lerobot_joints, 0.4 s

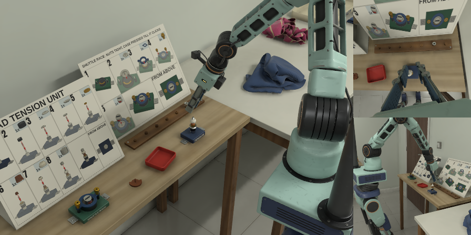R joints 68 44 48 118 119 -19 17, 511 -195 122, 39 4 -92, 9 -100 -1, 28. Torso joints 429. Base. Camera -171 921 1035, 45 -67 -60, -83 -56 0
{"j1.pos": 68.3, "j2.pos": 44.4, "j3.pos": 48.4, "j4.pos": 118.0, "j5.pos": 118.6, "j6.pos": -18.9, "j7.pos": 17.5, "grip.pos": 20, "t1.pos": 429.3, "forward.pos": 0.0, "left.pos": 0.0, "turn_left.pos": 0.0}

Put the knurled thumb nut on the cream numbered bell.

{"j1.pos": 63.6, "j2.pos": 53.1, "j3.pos": 45.1, "j4.pos": 100.9, "j5.pos": 120.9, "j6.pos": -25.1, "j7.pos": 18.8, "grip.pos": 20, "t1.pos": 429.2, "forward.pos": 0.0, "left.pos": 0.1, "turn_left.pos": 0.0}
